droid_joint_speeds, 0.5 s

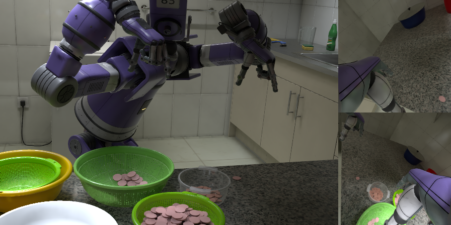R joints -9 85 112 123 107 -115 31, 298 -378 326, 1 0 -100, 100 1 1, 70, tips 15 -11 123, 15 103 124, 6 44 74, -10 40 66. L joints 136 2 -63 93 62 -114 79, 500 -98 272, 0 -1 -100, -100 1 0, 70, tips 15 11 123, 15 -103 124, 6 -43 74, -10 -40 66. Torso joints 271. Camera 880 -1285 546, -47 83 -29, 86 51 5

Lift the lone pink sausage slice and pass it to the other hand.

[-0.18, -0.21, -0.11, 0.04, 0.12, 0.64, -0.44, 0.65, 0.000, 0.040, 0.001, 0.000, -0.041, 0.001, 0.000, 0.000, 0.000, 0.000, 0.000, 0.000, -0.07, 0.19, -0.51, 0.36, 0.06, 0.71, 0.41, 0.64, 0.000, -0.037, -0.025, 0.002, 0.041, -0.035, 0.000, 0.000, 0.000, 0.000, 0.000, 0.000, 0.000]
